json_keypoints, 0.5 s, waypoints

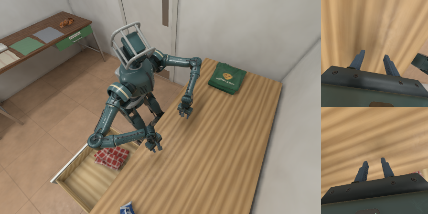R 404 -318 918, 18 -4 -98, -14 -99 1, 37. L 429 43 875, 1 0 -100, -100 -1 -1, 55. Base. Camera 646 -567 1902, -34 46 -82, 83 55 -4
{"right": {"points": [382.9, -313.4, 1035.7, 408.4, -289.5, 917.4, 400.6, -346.0, 918.1]}, "left": {"points": [427.8, 42.7, 995.0, 391.3, 42.5, 874.8, 466.1, 43.1, 875.3]}, "base": [0.0, 0.0, 0.000]}

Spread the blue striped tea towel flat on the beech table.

{"right": {"points": [365.2, -508.8, 1044.1, 399.6, -499.0, 926.0, 373.7, -549.8, 928.1]}, "left": {"points": [427.8, 42.6, 995.0, 391.3, 42.5, 874.8, 466.1, 43.1, 875.3]}, "base": [-0.2, 0.0, 0.000]}
